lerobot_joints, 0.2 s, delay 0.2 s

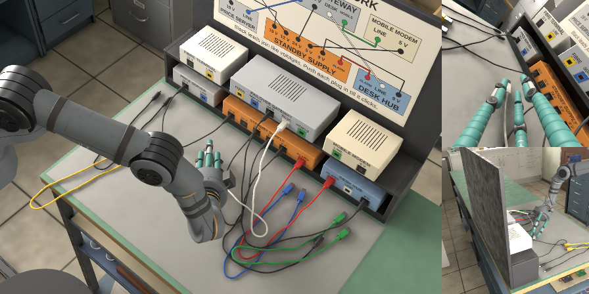R joints 35 30 101 62 45 89 -99, 567 -262 35, 74 58 -34, 27 21 94, 35. Torso joints 909. Base. Camera -140 -830 1257, 48 36 -80, 64 -77 4
{"j1.pos": 34.9, "j2.pos": 30.3, "j3.pos": 100.6, "j4.pos": 62.1, "j5.pos": 45.1, "j6.pos": 89.2, "j7.pos": -98.6, "grip.pos": 28, "t1.pos": 909.2, "forward.pos": 0.0, "left.pos": 0.0, "turn_left.pos": 0.0}

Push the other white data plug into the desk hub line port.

{"j1.pos": 35.8, "j2.pos": 28.5, "j3.pos": 104.0, "j4.pos": 57.3, "j5.pos": 45.7, "j6.pos": 88.8, "j7.pos": -97.2, "grip.pos": 28, "t1.pos": 909.2, "forward.pos": 0.0, "left.pos": 0.0, "turn_left.pos": 0.0}
